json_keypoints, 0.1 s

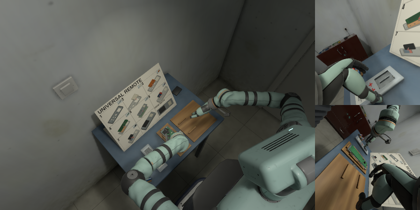R 429 -217 87, 31 2 -95, 32 94 12, 31, tips 13 10 91, 13 69 92, 5 37 62. L 436 99 50, 34 1 -94, -2 -100 -2, 70, tips 13 2 105, 18 -81 105, 4 -81 105. Base. Camera 165 281 1126, 39 -32 -86, -68 -73 -3
{"right": {"points": [392.5, -219.5, 200.7, 421.3, -241.0, 83.5, 437.6, -193.6, 89.7], "thumb": [12.9, 10.0, 90.7], "index": [13.3, 69.1, 91.7], "middle": [5.4, 37.0, 61.8]}, "left": {"points": [395.1, 98.1, 163.1, 434.8, 54.3, 49.4, 436.5, 144.2, 50.9], "thumb": [13.0, 1.7, 104.8], "index": [17.5, -80.8, 105.2], "middle": [3.5, -80.9, 105.2]}, "base": [0.0, 0.0, 0.000]}

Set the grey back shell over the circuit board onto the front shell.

{"right": {"points": [392.5, -219.5, 200.7, 421.3, -241.1, 83.5, 437.7, -193.5, 89.7], "thumb": [13.1, 10.2, 90.6], "index": [13.3, 69.3, 91.7], "middle": [5.4, 36.7, 61.2]}, "left": {"points": [395.6, 98.1, 157.6, 435.3, 54.3, 43.9, 436.9, 144.2, 45.4], "thumb": [13.0, 1.9, 104.8], "index": [17.5, -80.9, 105.2], "middle": [3.5, -80.3, 105.2]}, "base": [0.0, -0.2, 0.000]}
